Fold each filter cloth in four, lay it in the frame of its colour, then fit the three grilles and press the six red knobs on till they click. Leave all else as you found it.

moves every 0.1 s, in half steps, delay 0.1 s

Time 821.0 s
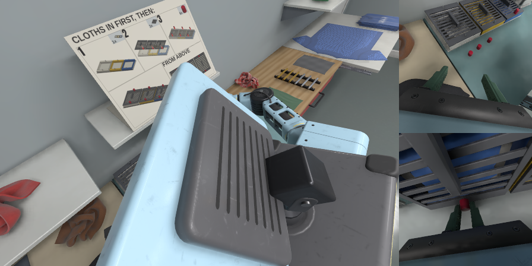C549 R456689444453574547430501429021e556630402 L431667286498574567600500502079e433624172

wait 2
R499500498
hold
R497498499
hold
R497496499
hold
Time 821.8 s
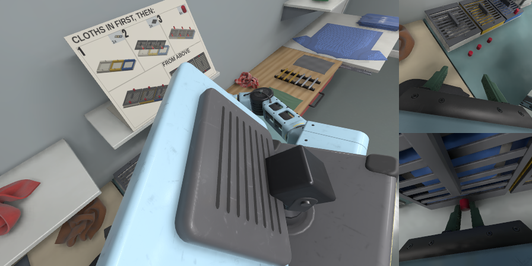C549 R456689444453575547430501429021e555630402 L431667286498574567600500502079e433624172

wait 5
R497496499500500500517
R497498499
hold
R503502501
hold
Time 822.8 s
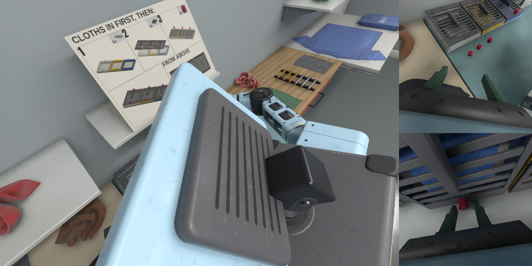C549 R456689443453575547430501429038e555630402 L431667286498574567600500502079e433624172

hold
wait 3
R502498499
R503492498
R507484496500500500504
R511478491
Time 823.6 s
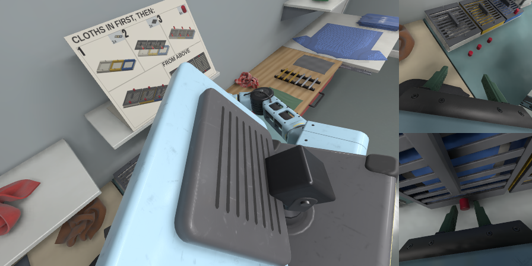C549 R456688443453575547430501429038e556629403 L431667286498574567600500502079e433624172

R516472488500500500503
R527470490
R537472491500502500500
R555478494500504500500
R568484495500506500500
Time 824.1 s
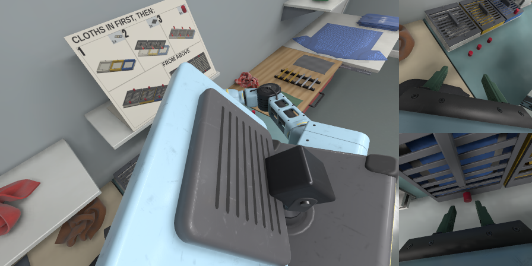C549 R463681441454574548429501429046e564626404 L431667286498574567600500502079e433624172

R579490498498508501500
R584492499498508501503
R586494503500508500500
R587496507500508500500
R587498512500508500500
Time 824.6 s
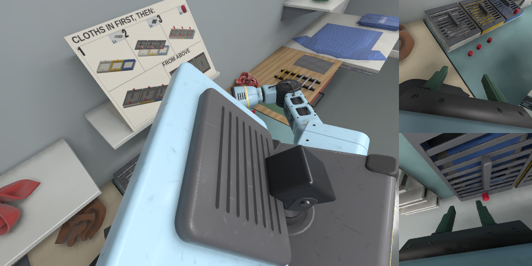C549 R484677440456574551424500434049e584624405 L431667286498574567600500502079e433624172

R587500514500508500500
R586504517500508500500
R585506520498508501500
R585504520498508501500
R586504522500508500500
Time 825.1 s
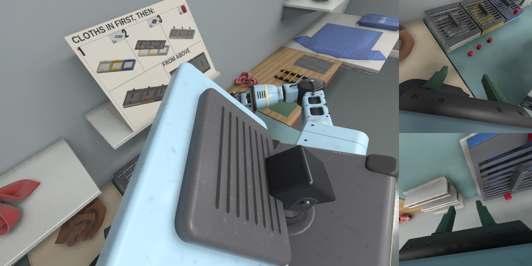C549 R510678445460574554419500441049e608621399 L431667286498574567600500502079e433624172

R585504520500508500500
R585506520499508498500
R584508521499508498500
R579508521500508500500
R575512519500506500500
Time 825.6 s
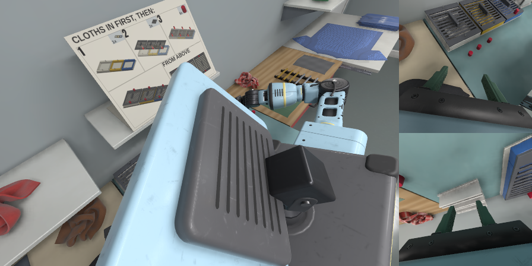C549 R531679450464574557415500447049e620618392 L431667286498574567600500502079e433624172

R568516519500506500500
R563520522500506500500e529496479
R560522521500506500500e523498481
R558522521500506500500e520496483
R559522520500506500500e520494483
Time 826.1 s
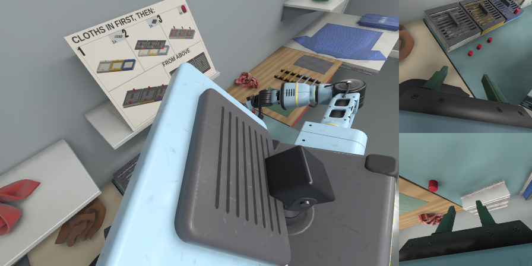C549 R551684456468574559412500452049e630615385 L431667286498574567600500502079e433624172

R558522521e517494485
R551518518500504500500e513498487
R539516513e507498493
R527510509500504500500
R516504507
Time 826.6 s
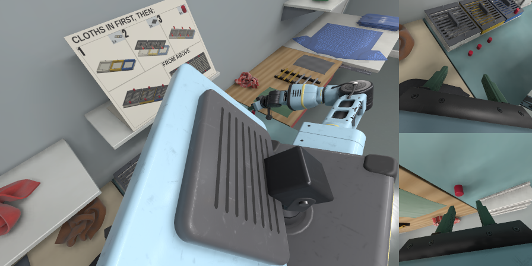C549 R564689460470574560411500455049e633614382 L431667286498574567600500502079e433624172

hold
R503500501
R500500500
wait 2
R500502500
hold
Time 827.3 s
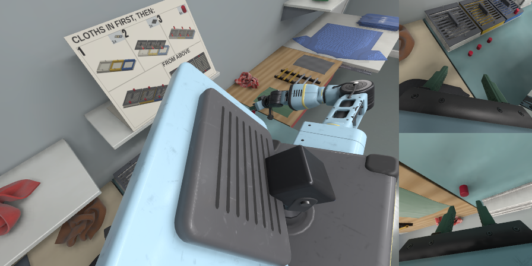C549 R566690461470574560410500456049e633614382 L431667286498574567600500502079e433624172

R499508498
R498514497500500500493
R496520498
R496524498500500500491
R497526499
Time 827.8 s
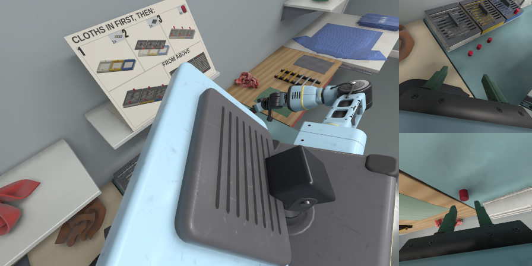C549 R565694461470574560410500456039e632615383 L431667286498574567600500502079e433624172

R500526500
R500520500
R502514499
hold
R500502500
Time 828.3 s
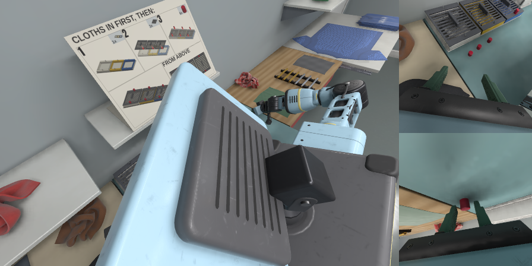C549 R565699461470574560410500456040e630616385 L431667286498574567600500502079e433624172

hold
hold
hold
R500500500502500499486
hold
hold
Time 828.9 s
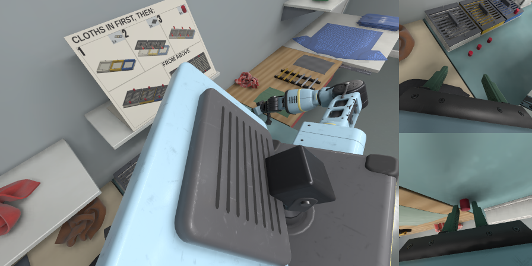C549 R565699461471574561410501456025e630616385 L431667286498574567600500502079e433624172

hold
R500500500498500501487
hold
hold
hold
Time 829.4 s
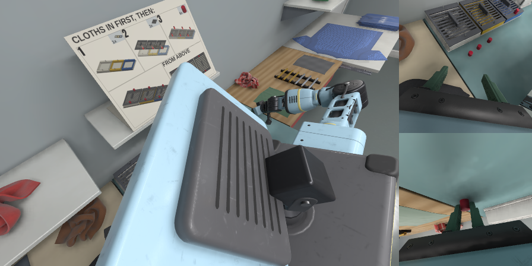C549 R565699461470574560410500456021e630616385 L431667286498574567600500502079e433624172

R500500500502500499490
hold
hold
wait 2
R500498500
R499490498
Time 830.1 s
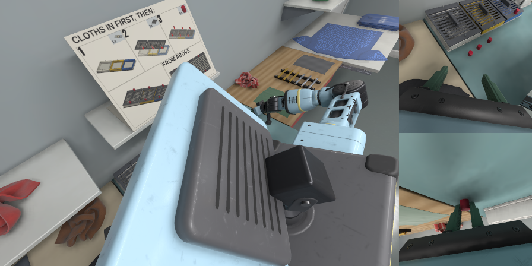C549 R565699461471574561410500456021e630616385 L431667286498574567600500502079e433624172

R498484497
R497474495
R494466494
R486462492
R476464489498498501500
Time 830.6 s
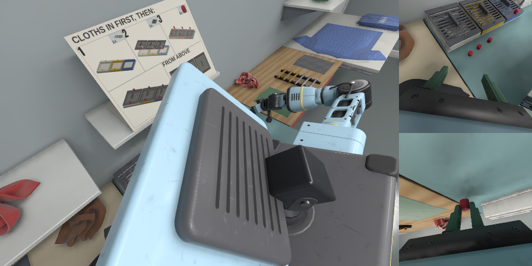C549 R564691459471574561410501456021e632614383 L431667286498574567600500502079e433624172

R458468482498496501500e500504500
R442472475500494500500e493508507
R429476469500492500500e483512518
R423478468500492500500
R421478467500494500500
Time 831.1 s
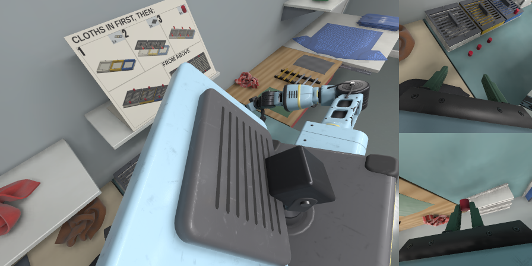C549 R550684453468574559412500452021e631615384 L431666286498574567600500502079e433624172

R421482464499494498500
R419478465500492500500
R421478467500492500500
R419482465500492500500
R418486466500492500500
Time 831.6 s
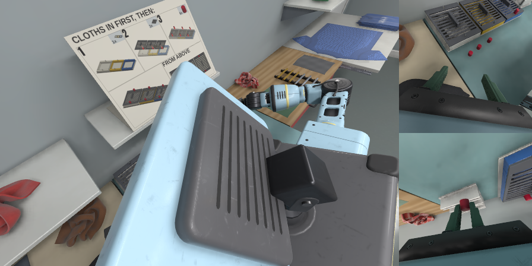C549 R526678442464574556416500445021e618618394 L431667286498574567600500502079e433623172

R418490466500490500500
R418494466500490500500
R418498466500490500500
R418498466500490500500
R416500467501490502500
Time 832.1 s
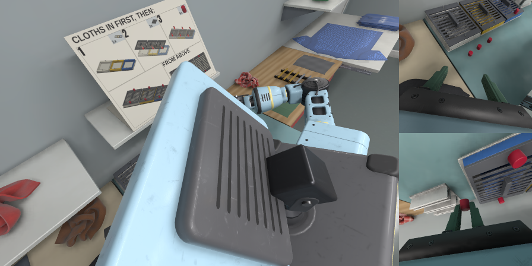C549 R505677434459574553421500439021e605620400 L431667286498574567600500502079e433623172

R416500467501490502500
R418500466500490500500e428504517
R419500468500492500500
R418498466500490500500
R418500466500490500500
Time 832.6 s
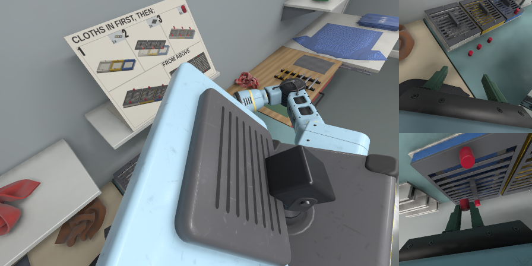C549 R483677425454574549427500432021e586623405 L431667286498574567600500502079e433624172

R420502470500492500500
R420504470500492500500
R423504470501492502500
R425506471501494502500
R426506473500494500500
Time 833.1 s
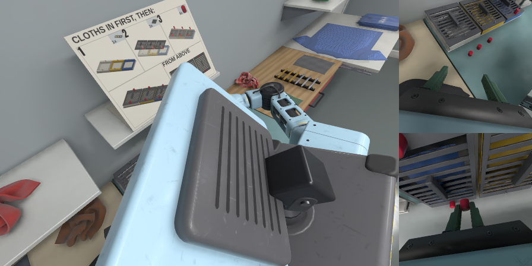C549 R461677417451574546432500426021e565626405 L431667286498574567600500502079e433624172

R425506474500494500500
R426506473500494500500e429498481
R429506473
R436504476501496502500
R441508478
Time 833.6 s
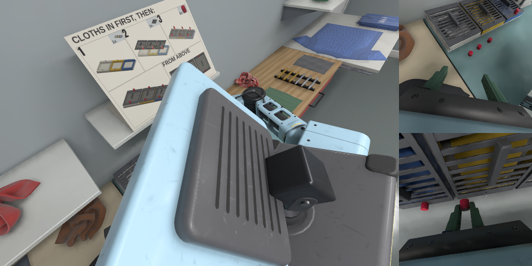C549 R441679410449574543436500423021e546627400 L431667286498574567600500502079e433624172

R453510482500496500500
R462510484500496500500
R469510484
R473510486
R480508491
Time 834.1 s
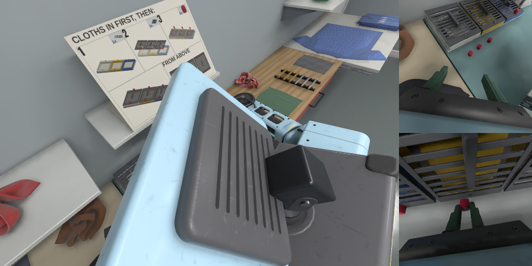C549 R429682405448574542438500422021e534629394 L431667286498574567600500502079e433624172

R487504494500498500500
R492502495
R496500498
hold
hold
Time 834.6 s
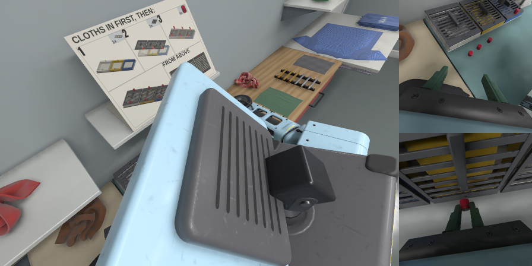C549 R427683403447574541439500421021e531630392 L431667286498574567600500502079e433624172

hold
R498500501
R497502502
R493502504
R491502508
R487502510
R485502510501500502500
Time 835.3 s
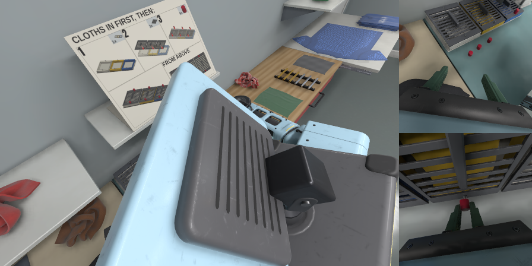C549 R425683405447574541439500421021e530630391 L431667286498574567600500502079e433624172

R485504510
R486506508
R492506505
R495504503
R498504501
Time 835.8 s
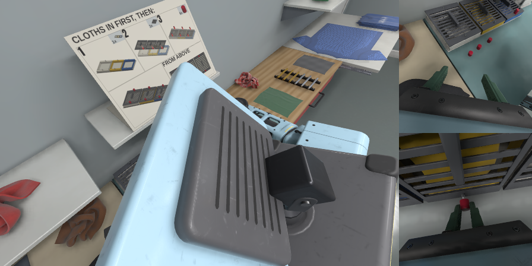C549 R422685407447574542439500421021e527631389 L431667286498574567600500502079e433624172

R500504500
R500502500
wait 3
R500502500
hold
R500504500
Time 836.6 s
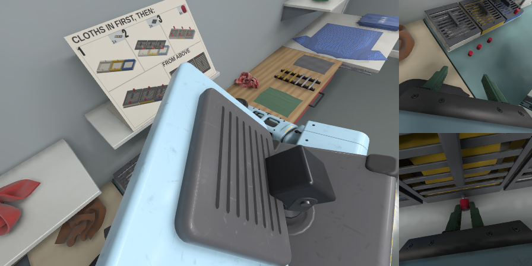C549 R421685407447574542439500421021e527631389 L431667286498574567600500502079e433624172

R500506500
R500506500
R500506500
R500506500
R500508500
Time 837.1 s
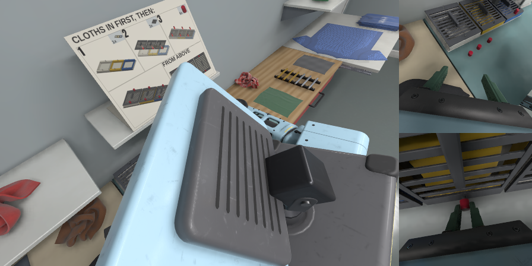C549 R421687407447574542438500421021e526632388 L431667286498574567600500502079e433624172

R499508498
R499508498
R499506498
R499506498
R499506498
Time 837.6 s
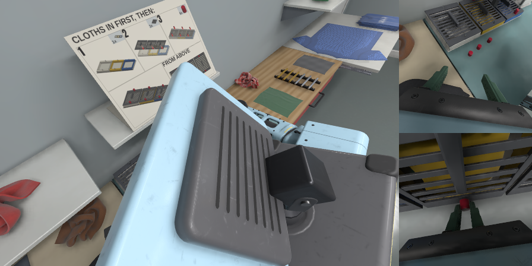C549 R422689407447574542438501421021e526633388 L431667286498574567600500502079e433624172

R499508498500500500500
R499510498
R499512498
R498500501
R497500499
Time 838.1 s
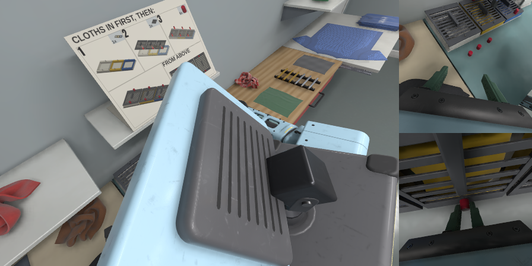C549 R422689407447573542438501421021e526633388 L431667286498574567600500502079e433623172

hold
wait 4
R498498497
R498496497
hold
R496494498
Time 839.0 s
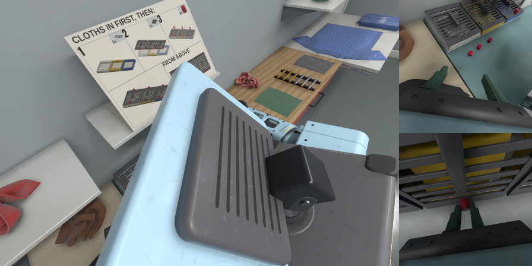C549 R422689407447574542438500421021e526633388 L431667286498574567600500502079e433624172

hold
hold
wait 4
R498494497501500502518
R498496497
R500498500
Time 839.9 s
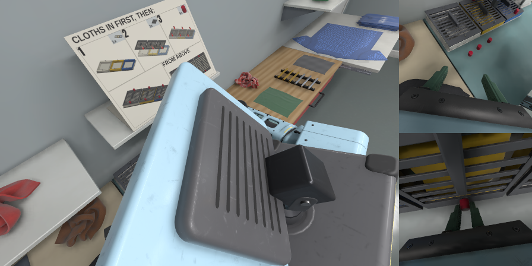C549 R421688406447574542438500421035e526633388 L431667286498574567600500502079e433623172

hold
hold
hold
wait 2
R502498499
R503492498
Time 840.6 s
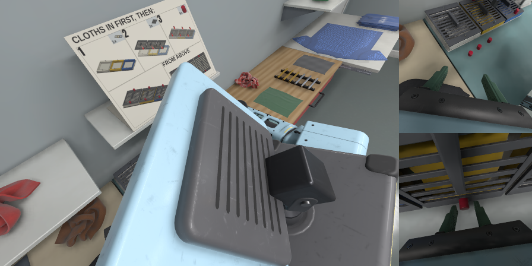C549 R422688407447573542438500421039e526633388 L431667286498574567600500502079e433624172

R507484496500500500504
R511476491
R515472486499500498507
R517470475
R521474466500498500500
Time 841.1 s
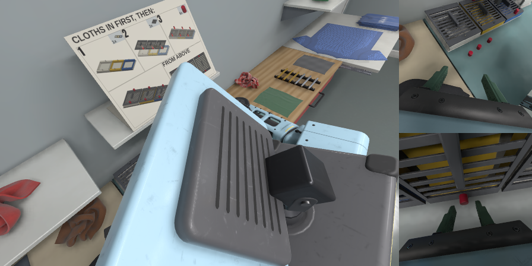C549 R424683405447574542438500421046e529631390 L431667286498574567600500502079e433624172

R523480453500496500500
R525486442500496500500
R526492432500494500500
R526496428500494500503
R528500428500494500500
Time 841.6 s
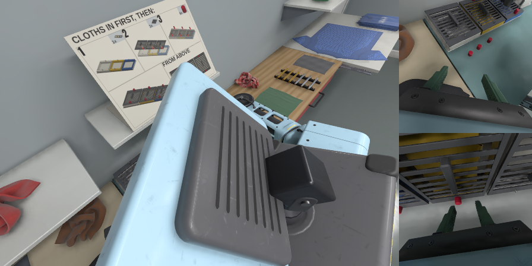C549 R430678391445573540441500419046e533629393 L431667286498574567600500502079e433624172

R532502426500494500500
R535506428500496500500
R537508430500496500500e499502498
R539512433499496498500
R538514436
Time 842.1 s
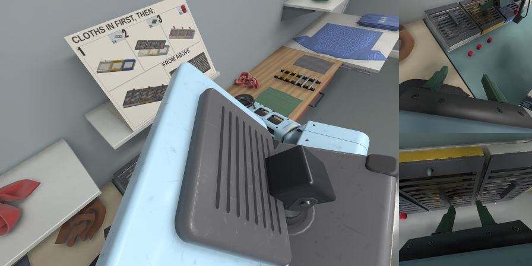C549 R440679369443573537445500416049e534630394 L431667286498574567600500502079e433623172

R537518439499498498500
R536518445500498500500
R533522451500498500500
R530526458
R527526464
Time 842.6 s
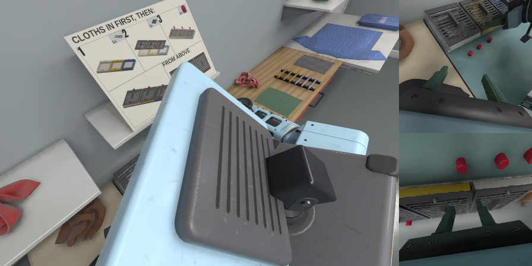C549 R450684354442573536447500415049e533636391 L431667286498574567600500502079e433623172

R526524470
R520518476
R514514484
R508508490
hold
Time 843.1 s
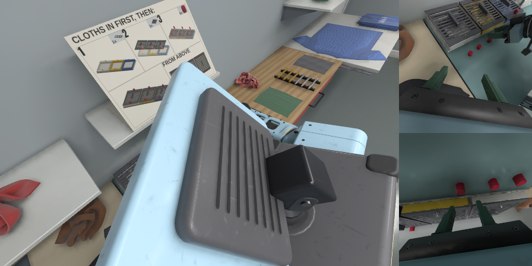C549 R456689348442573536447500415049e532639390 L431667286498574567600500502079e433623172

hold
R500502500
hold
R500500500
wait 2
R500502500
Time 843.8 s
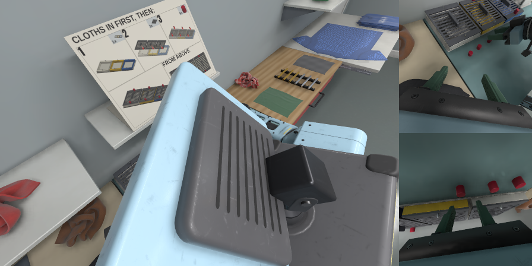C549 R456690347442573536447500415049e532640390 L431667286498574567600500502079e433623172

R501504502
R503508501500500500494
R506514501
R506520501501500502495
R504524502
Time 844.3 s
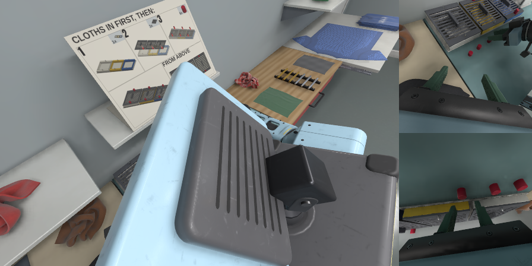C549 R457692347442573536447500415040e532641390 L431667286498574567600500502079e433623172

R504524502
R501520502
R500518500
R500514500
R500510500
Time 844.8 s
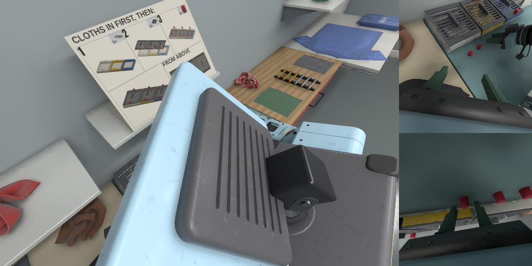C549 R457698348442573536447500415040e533644389 L431667286498574567600500502079e433623172

R500506500
hold
hold
hold
R500500500500500500486
hold
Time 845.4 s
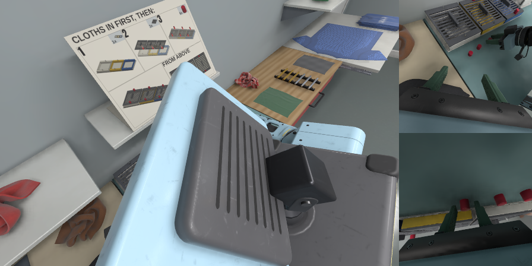C549 R457699348442573536447500415040e534645389 L431667286498574567600500502079e433623172

hold
hold
R500500500500500500487
hold
hold
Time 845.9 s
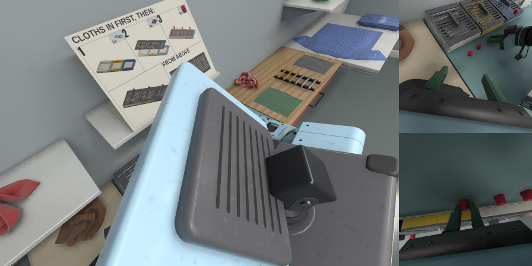C549 R457699348442573536447500415021e534645389 L431667286498574567600500502079e433623172

hold
R500500500500500500490
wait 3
R500498500
R500496500
R500490500
R499484498
R499474498
R497466499
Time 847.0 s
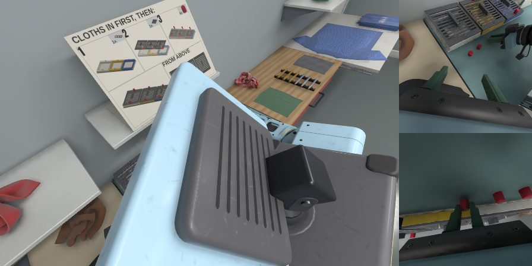C549 R457696347442573536447500415021e533643389 L431667286498574567600500502079e433623172

R491462501500498500500
R485460502
R472462508500496500500
R456462513500494500500
R444464516500494500500
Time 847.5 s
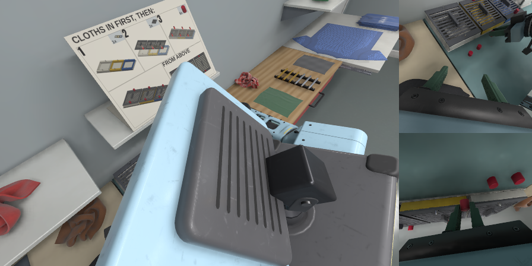C549 R454687348441573535449500414021e532638390 L431667286498574567600500502079e433623172

R437466520500492500500e482468497
R434472522500492500500e481470496
R430476525498492501500
R429484526498490501500
R430492527500490500500
